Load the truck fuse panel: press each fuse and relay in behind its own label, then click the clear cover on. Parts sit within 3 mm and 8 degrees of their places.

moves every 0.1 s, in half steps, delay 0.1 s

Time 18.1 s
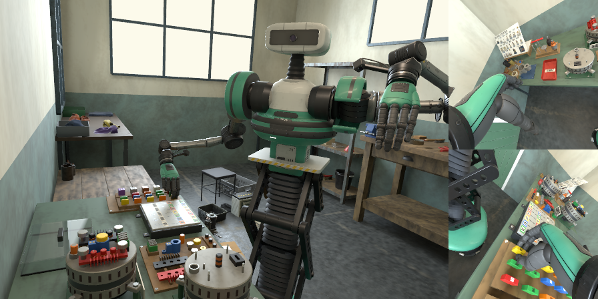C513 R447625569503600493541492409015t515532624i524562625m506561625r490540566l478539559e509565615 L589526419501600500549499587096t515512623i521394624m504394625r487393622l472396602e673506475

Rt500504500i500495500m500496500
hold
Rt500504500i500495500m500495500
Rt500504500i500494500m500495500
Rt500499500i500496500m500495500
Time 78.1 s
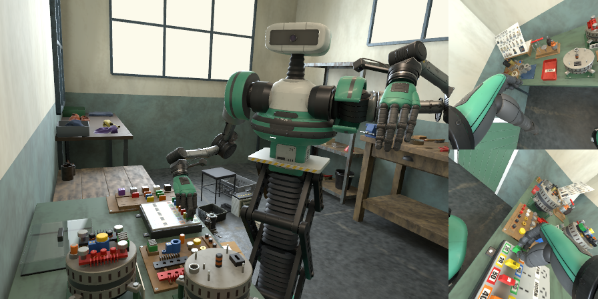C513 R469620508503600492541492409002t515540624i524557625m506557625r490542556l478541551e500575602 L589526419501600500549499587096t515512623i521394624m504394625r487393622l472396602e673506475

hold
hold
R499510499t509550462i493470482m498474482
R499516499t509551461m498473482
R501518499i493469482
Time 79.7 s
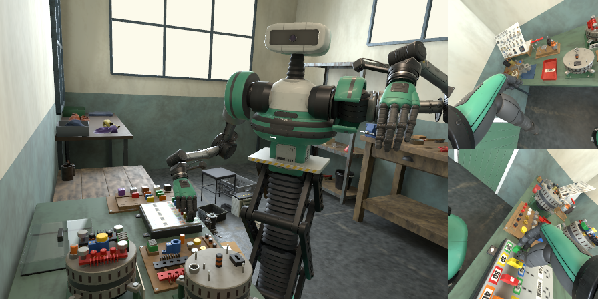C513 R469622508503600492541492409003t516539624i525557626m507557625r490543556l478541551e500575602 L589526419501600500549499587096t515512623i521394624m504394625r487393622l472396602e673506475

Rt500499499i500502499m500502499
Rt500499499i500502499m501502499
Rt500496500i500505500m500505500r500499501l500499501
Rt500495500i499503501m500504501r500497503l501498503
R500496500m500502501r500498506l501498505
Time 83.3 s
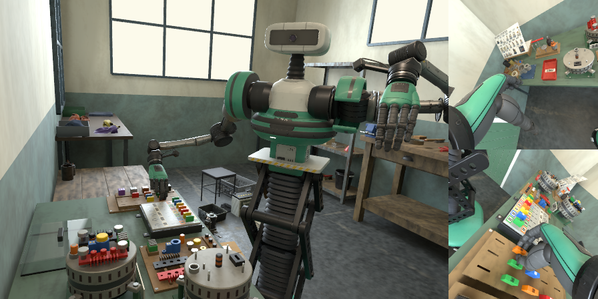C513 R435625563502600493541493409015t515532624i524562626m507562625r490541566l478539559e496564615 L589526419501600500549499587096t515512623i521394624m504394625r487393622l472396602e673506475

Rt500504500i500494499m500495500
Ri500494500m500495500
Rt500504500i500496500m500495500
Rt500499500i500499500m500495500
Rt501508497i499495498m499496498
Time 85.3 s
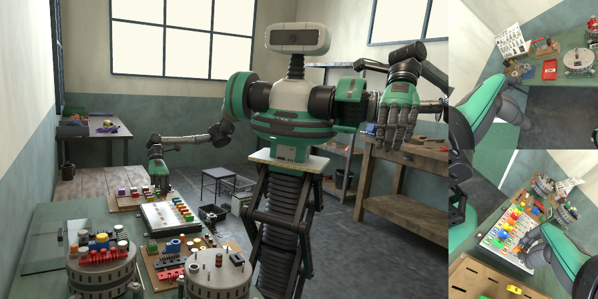C513 R439615546501600494541494409002t515538623i523555625m506555625r490541557l479541552e494565613 L589527419501600500549499587096t515512623i521394624m504394625r487393622l472396602e673506475

hold
hold
R500500500
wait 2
R500502500500500497500
R499504499500498492500
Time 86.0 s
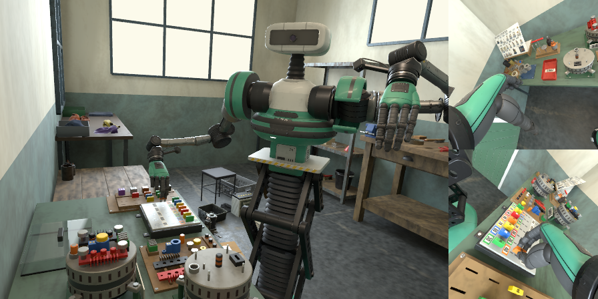C513 R439617546502600493541493409002t515538623i523555625m506555625r490542556l478541551e494565613 L589526419501600500549499587096t515512623i521394624m504394625r487393622l472396602e673506475

R497506497500498492500
R499508499
R500510500
R500510500
R500508500
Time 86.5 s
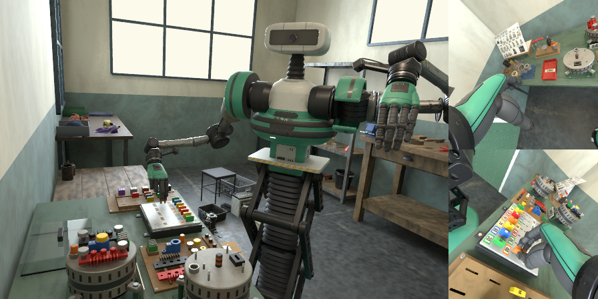C513 R439619545506600493541491409002t515538623i523555625m506555625r490542556l478541551e492565611 L589526419501600500549499587096t515512623i521394624m504394625r487393622l472396602e673506475

hold
hold
hold
R500510500t508548465i494471483m498474483r500501499
R500514500t509549464i493470482m498474482
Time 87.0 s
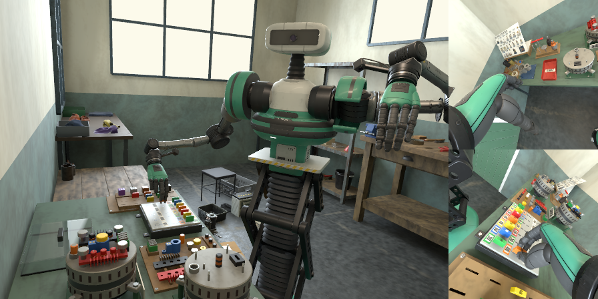C513 R439619545506600493541491409002t515538623i523555625m506555625r490542556l478541551e492565611 L589526419501600500549499587096t515512623i521394624m504394625r487393622l472396602e673506475

R500518500
R500518500
R500522500
R500526500
R500526500t509550462i493471483
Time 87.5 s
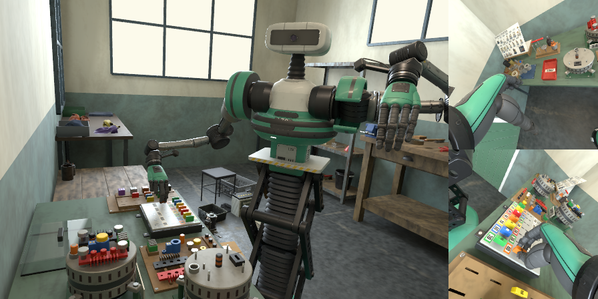C513 R439621545506600493541491409002t515538623i524555625m506555625r490543556l478542551e492566611 L589526419501600500549500587096t515512623i521394624m504394625r487393622l472396602e673506475

hold
hold
R500508500
R500500500t506541475i495477489m498479488
R500500500t502516494i498492497m499492496
Rt500499500i500501500m500500499
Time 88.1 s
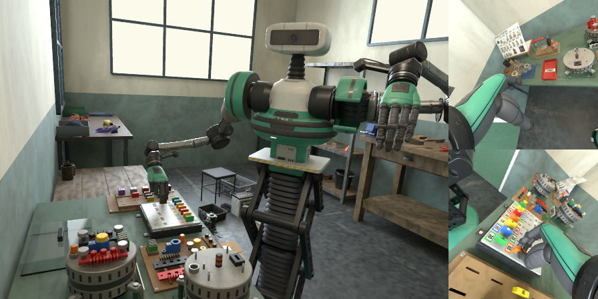C513 R439621545506600493542491409002t515538623i523555625m506555625r490543556l478542551e492566611 L589527419501600500549499587096t515512623i521394624m504394625r487393622l472396602e673506475

Rt500499500m500501500
Rt500499500i500502500m500501500
Rt500499500i500502500m500502500
Rt500497499i500504499m500504499
Ri500503500
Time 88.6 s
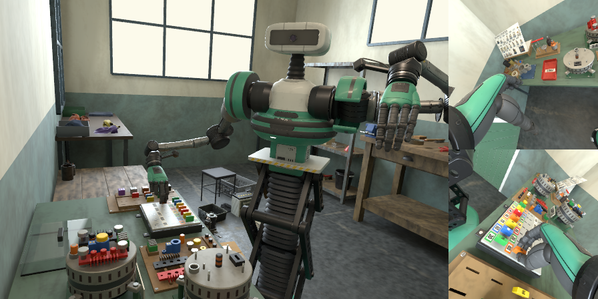C513 R439622545506600493541491409008t515535623i524558626m506557625r490543556l478542551e492566611 L589526419501600500549499587096t515512623i521394624m504394625r487393622l472396602e673506475

Rm500502500
Rt500499501m500501501r500499502l500499501
R500496500i500501500m500501501r500498506l501498506
R500484500r500499504l500499504
R498470504t500500501r500499507l500499503
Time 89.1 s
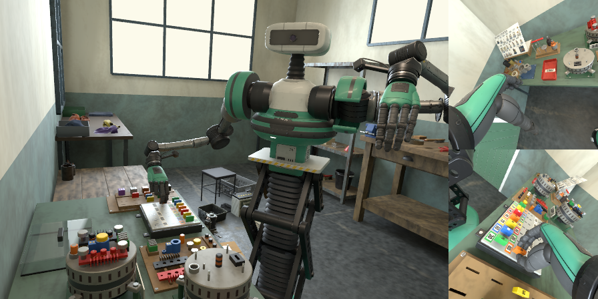C513 R439621545506600493541491409014t515532623i524561626m506561625r490541558l478540552e492566611 L589526419501600500549499587096t515512623i521394624m504394625r487393622l472396602e673506475

R494462525l501499503
R487466551500500503500r500499505
R479480574500502503500r500500502
R474494590500502503500r500500501l500500502
R475506584500502503500
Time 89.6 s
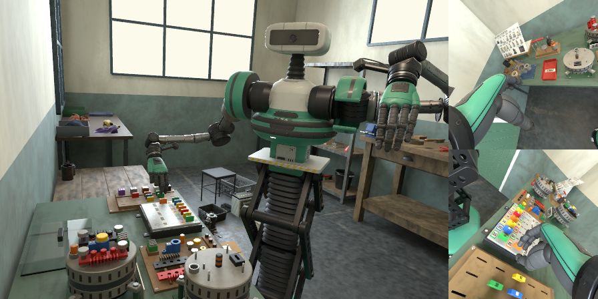C513 R436614555504600493541492409015t515532624i524562625m506561625r490540565l479539558e494563615 L589526419501600500549499587096t515512623i521394624m504394625r487393622l472396602e673506475

R479512569501500504500
R487524542
R495530518
R498524504
R500512500500500500500
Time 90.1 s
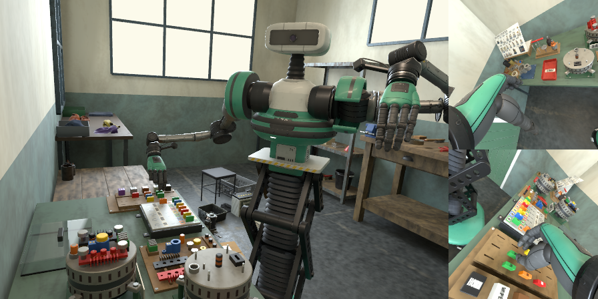C513 R432618570502600493541493409015t515532624i524562625m506561625r490540566l479539559e495561617 L589526419501600500549499587096t515512623i521394624m504394625r487393622l472396602e673506475

hold
hold
R500500500
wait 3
R500508500
R500518500
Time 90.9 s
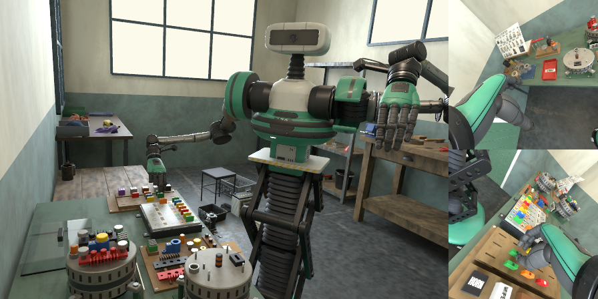C513 R432620570502600493541493409015t515532624i524562625m506561625r490540566l479539559e495561617 L589526419501600500549499587096t515512623i521394624m504394625r487393622l472396602e673506475

R499524501
R500522500
R500514500
hold
hold
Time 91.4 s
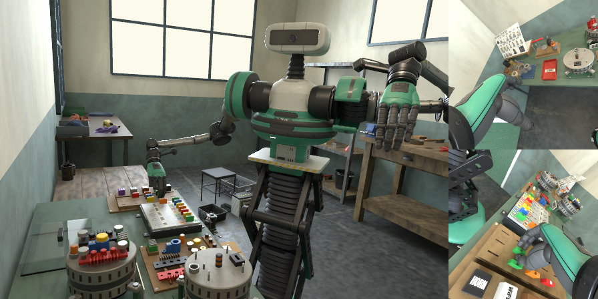C513 R432625570502600493541493409015t515532624i524562625m506561625r490540566l479539559e495562615 L589526419501600500549499587096t515512623i521394624m504394625r487393622l472396602e673506475

Rt500503500i500497500m500498500
Rt500505500i500495500m500495500
Ri500495500
Rt500505500i500494500m500495500
Rt500499500i500494500m500499500
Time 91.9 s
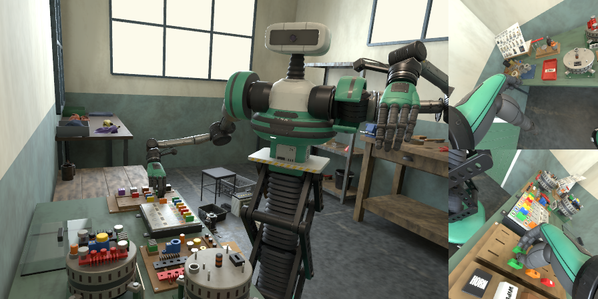C513 R432624570502600493541493409008t515536624i524558626m506558625r490540566l479539559e495562615 L589526419501600500549499587096t515512623i521394624m504394625r487393622l472396602e673506475

Rt502519492i498491496m499492495r500500499l500500499
Rt505538480i496482491m499483490r500500497l501501498
Rt508550466i494476486m498477485l501501497
R500498500t508547467r500500497
R500484500i493475486r500500497l500500498
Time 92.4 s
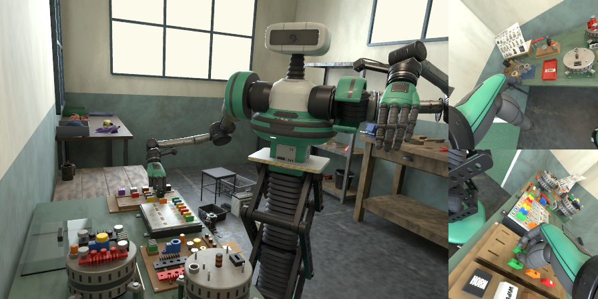C513 R432624570502600493541493409002t515538624i525555625m501555624r490540563l479540557e495562615 L589526419501600500549499587096t515512623i521394624m504394625r487393622l472396602e673506475

R500468500t507546468m500477486l500500498
R500450500r500500497l500500498
R503440494
R511442473t506545469i493474485r500501497l500501498
R517454448
